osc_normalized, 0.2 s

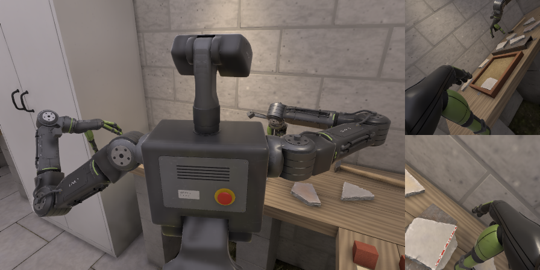R 497 -240 131, 14 -3 -99, 96 -26 15, 96, tips 15 -13 123, 24 106 124, 6 106 125, -10 40 67, -21 39 60. L 300 440 194, 28 -38 -88, -51 72 -47, 96, tips 15 12 123, 21 -106 124, 4 -106 125, -13 -107 122, -28 -104 102. Base. Camera -513 -64 603, 90 13 -41, 13 -99 -2

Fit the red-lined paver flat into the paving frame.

[0.018, 0.250, -0.044, 0.002, 0.148, 0.165, -1.00, 0.000, 0.000, 0.000, 0.000, 0.000, 0.000, 0.000, 0.000, 0.000, 0.000, 0.000, 0.000, 0.000, 0.000, 0.000, 0.002, 0.002, -0.001, 0.000, 0.000, 0.000, -1.00, 0.000, 0.000, 0.000, 0.000, 0.000, 0.000, 0.000, 0.000, 0.000, 0.000, 0.000, 0.000, 0.000, 0.000, 0.000, 0.000, 0.000, 0.000]
